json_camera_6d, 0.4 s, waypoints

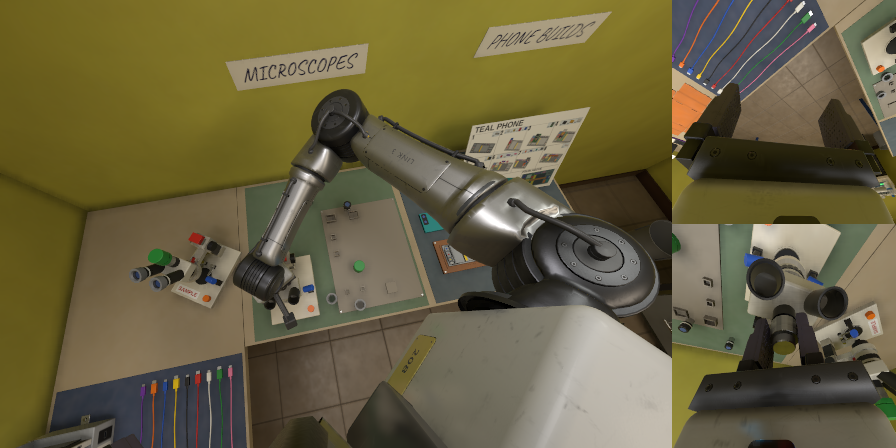R -150 157 636, -1 32 95, -75 63 -22, 29. L -367 403 382, 0 36 93, 64 -71 28, 94. Base. Head -50 69. Camera 1645, 0 -36 -93
{"right": {"position": [-0.150, 0.157, 0.636], "rotation": [0.662, 0.712, -0.235, -0.749, 0.625, -0.217], "gripper": 0.029}, "left": {"position": [-0.367, 0.403, 0.382], "rotation": [-0.766, -0.599, 0.233, 0.643, -0.714, 0.277], "gripper": 0.094}, "base": [0.000, 0.000, 0.000], "head": [-0.873, 1.200]}

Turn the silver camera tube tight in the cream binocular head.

{"right": {"position": [-0.150, 0.157, 0.636], "rotation": [0.351, 0.889, -0.295, -0.936, 0.331, -0.116], "gripper": 0.025}, "left": {"position": [-0.367, 0.403, 0.382], "rotation": [-0.766, -0.599, 0.233, 0.643, -0.714, 0.277], "gripper": 0.094}, "base": [0.000, 0.000, 0.000], "head": [-0.871, 1.199]}
